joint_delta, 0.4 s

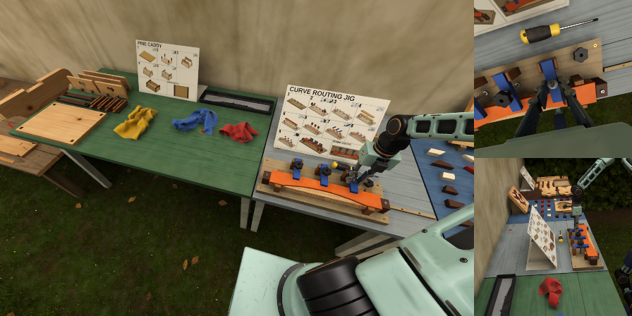R joints 56 48 45 105 -46 47 13, 480 -190 896, 0 0 -100, 0 -100 0, 25. Torso joints 400. Base. Camera -8 155 1529, 58 16 -79, 27 -96 0

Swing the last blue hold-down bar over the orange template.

R500500499501499497501521 B500500500
